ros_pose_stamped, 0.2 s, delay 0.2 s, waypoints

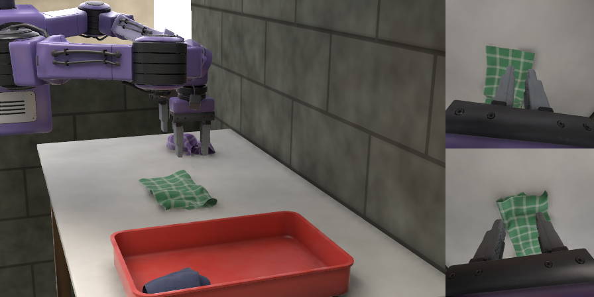R 439 -133 141, -1 0 -100, -100 3 1, 50. L 450 104 142, 0 0 -100, 100 1 0, 20. Base. Camera 27 -1511 550, 32 91 -27, 94 -33 1
right_pose: {position: {x: 0.4394, y: -0.1328, z: 0.1406}, orientation: {x: 0.698, y: -0.716, z: -0.004, w: 0.000}}
right_gripper: {position: 0.0500}
left_pose: {position: {x: 0.4501, y: 0.1039, z: 0.1422}, orientation: {x: 0.702, y: 0.712, z: 0.000, w: 0.003}}
left_gripper: {position: 0.0199}
base: {forward: 0.0000, left: 0.0000, turn_left: 0.000}

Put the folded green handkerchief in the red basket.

right_pose: {position: {x: 0.4365, y: -0.0922, z: 0.1230}, orientation: {x: 0.476, y: -0.879, z: -0.001, w: 0.002}}
right_gripper: {position: 0.0794}
left_pose: {position: {x: 0.5094, y: 0.1612, z: 0.1350}, orientation: {x: 0.662, y: 0.750, z: 0.013, w: 0.015}}
